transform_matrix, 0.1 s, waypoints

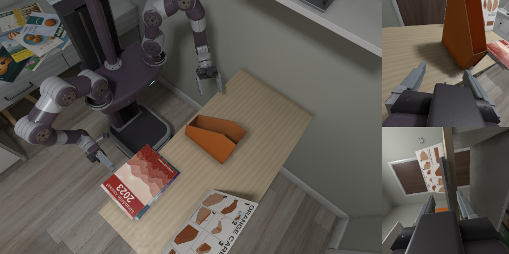R 314 -369 20, 100 0 0, 0 -2 -100, 55. L 432 218 139, 74 -49 -47, -55 -84 1, 94. Base. Camera 717 -399 1013, -23 40 -89, 76 64 9
right matrix: 0.005 -0.004 1.000 0.314 -1.000 -0.019 0.005 -0.369 0.019 -1.000 -0.004 0.020; gripper: 0.055
left matrix: 0.393 -0.548 0.738 0.432 -0.252 -0.836 -0.487 0.218 0.885 0.005 -0.466 0.139; gripper: 0.094
base: 0.000 0.000 0.000

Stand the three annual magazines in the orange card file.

right matrix: -0.001 -0.001 1.000 0.313 -1.000 -0.001 -0.001 -0.369 0.001 -1.000 -0.001 0.012
left matrix: 0.393 -0.547 0.739 0.432 -0.253 -0.837 -0.485 0.218 0.884 0.004 -0.468 0.139
base: 0.001 -0.001 0.000
